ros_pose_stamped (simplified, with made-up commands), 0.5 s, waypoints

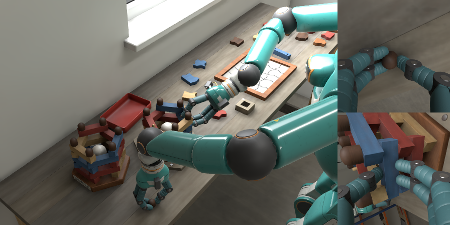R 485 177 100, 56 66 -49, -31 -38 -87, 15, tips 0 -22 146, 12 10 144, -12 10 144. L 451 457 16, 0 1 -100, -63 -77 -1, 9, tips 0 11 143, 12 -15 146, -12 -15 146. Base. Camera 81 1032 924, 37 -67 -65, -88 -48 0
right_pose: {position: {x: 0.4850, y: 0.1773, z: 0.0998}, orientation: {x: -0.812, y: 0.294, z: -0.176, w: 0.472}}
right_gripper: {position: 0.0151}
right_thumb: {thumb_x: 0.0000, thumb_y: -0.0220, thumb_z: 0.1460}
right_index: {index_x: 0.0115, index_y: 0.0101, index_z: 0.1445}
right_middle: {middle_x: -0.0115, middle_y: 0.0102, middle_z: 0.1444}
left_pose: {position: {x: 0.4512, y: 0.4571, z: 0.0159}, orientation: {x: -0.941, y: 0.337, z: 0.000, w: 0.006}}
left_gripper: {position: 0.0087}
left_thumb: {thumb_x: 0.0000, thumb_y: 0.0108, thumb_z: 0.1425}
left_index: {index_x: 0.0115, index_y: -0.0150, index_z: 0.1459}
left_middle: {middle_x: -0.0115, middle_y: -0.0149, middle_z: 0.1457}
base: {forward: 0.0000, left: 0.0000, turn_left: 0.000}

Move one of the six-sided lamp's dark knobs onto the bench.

right_pose: {position: {x: 0.4915, y: 0.1843, z: 0.0858}, orientation: {x: -0.817, y: 0.297, z: -0.172, w: 0.464}}
right_gripper: {position: 0.0000}
right_thumb: {thumb_x: 0.0000, thumb_y: -0.0109, thumb_z: 0.1432}
right_index: {index_x: 0.0115, index_y: 0.0101, index_z: 0.1455}
right_middle: {middle_x: -0.0115, middle_y: 0.0104, middle_z: 0.1456}
left_pose: {position: {x: 0.4534, y: 0.4591, z: 0.0130}, orientation: {x: -0.941, y: 0.337, z: 0.001, w: 0.004}}
left_gripper: {position: 0.0167}
left_thumb: {thumb_x: 0.0000, thumb_y: 0.0141, thumb_z: 0.1418}
left_index: {index_x: 0.0115, index_y: -0.0195, index_z: 0.1460}
left_middle: {middle_x: -0.0115, middle_y: -0.0208, middle_z: 0.1458}
base: {forward: -0.0001, left: 0.0001, turn_left: 0.000}
